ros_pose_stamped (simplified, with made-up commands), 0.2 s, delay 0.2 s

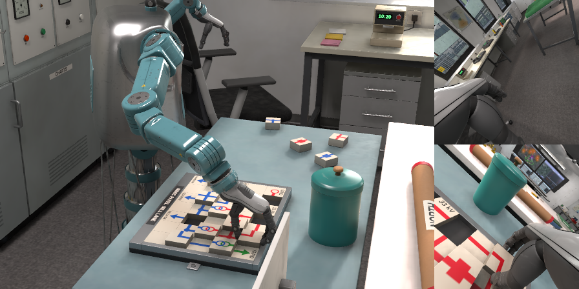R 155 -817 43, 1 0 -100, 86 -51 1, 44, tips 15 16 124, 22 75 125, 4 76 125. L 352 423 180, 0 0 -100, -97 -26 0, 96, tips 15 12 123, 21 -106 124, 4 -106 125. Base. Camera -210 -1995 789, 21 90 -39, 97 -23 1
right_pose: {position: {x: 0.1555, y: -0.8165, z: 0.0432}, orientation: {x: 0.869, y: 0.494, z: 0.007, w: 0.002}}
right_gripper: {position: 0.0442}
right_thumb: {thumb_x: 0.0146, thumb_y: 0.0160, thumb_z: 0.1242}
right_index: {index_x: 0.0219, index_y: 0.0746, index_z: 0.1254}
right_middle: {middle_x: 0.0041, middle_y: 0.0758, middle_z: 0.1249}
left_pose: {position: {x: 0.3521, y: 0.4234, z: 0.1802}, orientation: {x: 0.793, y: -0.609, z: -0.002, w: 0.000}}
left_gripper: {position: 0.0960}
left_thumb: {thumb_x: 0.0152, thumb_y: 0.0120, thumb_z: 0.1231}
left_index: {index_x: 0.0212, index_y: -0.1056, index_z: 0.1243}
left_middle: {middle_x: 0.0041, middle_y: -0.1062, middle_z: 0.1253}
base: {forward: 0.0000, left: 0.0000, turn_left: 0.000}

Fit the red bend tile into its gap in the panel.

right_pose: {position: {x: 0.1554, y: -0.8166, z: 0.0490}, orientation: {x: 0.869, y: 0.494, z: 0.007, w: 0.001}}
right_gripper: {position: 0.0489}
right_thumb: {thumb_x: 0.0146, thumb_y: 0.0129, thumb_z: 0.1243}
right_index: {index_x: 0.0217, index_y: 0.0776, index_z: 0.1255}
right_middle: {middle_x: 0.0041, middle_y: 0.0785, middle_z: 0.1250}
left_pose: {position: {x: 0.3527, y: 0.4221, z: 0.1807}, orientation: {x: 0.793, y: -0.609, z: -0.002, w: 0.000}}
base: {forward: 0.0001, left: 0.0001, turn_left: 0.000}
